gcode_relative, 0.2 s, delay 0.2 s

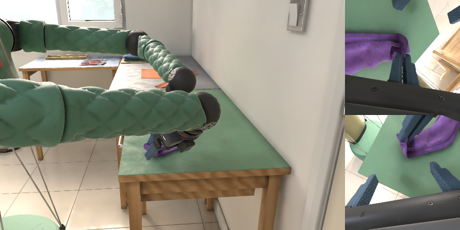R 706 -319 837, -38 55 -74, 83 56 0, 100. L 673 -234 822, -46 -31 -83, -69 -46 55, 4. Base. Camera 671 -1067 1220, 7 93 -35, 100 -8 0

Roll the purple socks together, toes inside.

T2 G91 G1 X5.2 Y3.1 Z-1.9 A-3.4 B5.2 C-0.2 S1.6
